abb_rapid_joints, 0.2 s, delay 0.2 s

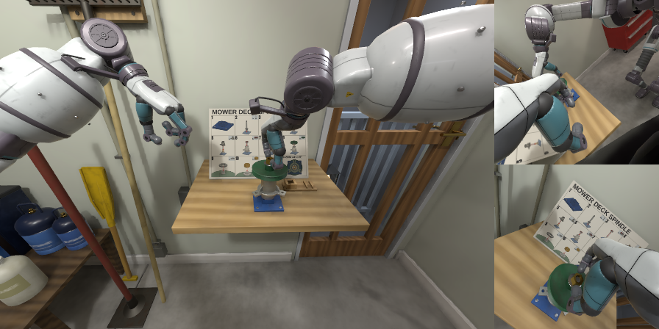R joints 159 46 -107 119 -103 71 -110, 710 -98 155, 2 -2 -100, 99 12 2, 19, tips 24 31 133, 26 85 135, 9 54 93. L joints 119 44 -50 92 118 -103 -48, 696 187 219, 1 0 -100, 28 96 0, 24, tips 24 -28 133, 25 -89 135, 9 -54 93. Torso joints 283. Camera 268 -4 381, 88 -4 -47, -5 -100 0
T_ROB_R: MoveAbsJ [158.8,45.7,-107.2,119.4,-103.3,70.7,-110.0], vmax, fine, tool0;
T_ROB_R: g_MoveTo 18.6;
T_ROB_R: Set_thumb [24.1,30.7,132.9];
T_ROB_R: Set_index [25.6,85.0,134.6];
T_ROB_R: Set_middle [8.6,54.4,92.8];
T_ROB_L: MoveAbsJ [119.2,43.6,-50.1,91.5,117.5,-102.9,-47.7], vmax, fine, tool0;
T_ROB_L: g_MoveTo 23.6;
T_ROB_L: Set_thumb [23.9,-27.6,133.4];
T_ROB_L: Set_index [24.9,-88.8,134.9];
T_ROB_L: Set_middle [8.7,-54.3,92.6];
Set_torso [283.3];

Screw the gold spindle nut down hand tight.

T_ROB_R: MoveAbsJ [156.3,48.9,-105.1,118.5,-100.1,63.8,-124.5], vmax, fine, tool0;
T_ROB_R: g_MoveTo 12.5;
T_ROB_R: Set_thumb [24.1,35.1,133.2];
T_ROB_R: Set_index [25.6,79.6,134.9];
T_ROB_R: Set_middle [8.6,54.5,92.0];
T_ROB_L: MoveAbsJ [119.1,43.5,-50.1,91.5,117.5,-102.9,-47.7], vmax, fine, tool0;
T_ROB_L: g_MoveTo 23.7;
T_ROB_L: Set_thumb [24.1,-27.3,133.3];
T_ROB_L: Set_index [24.5,-88.6,134.9];
T_ROB_L: Set_middle [8.7,-54.6,92.3];
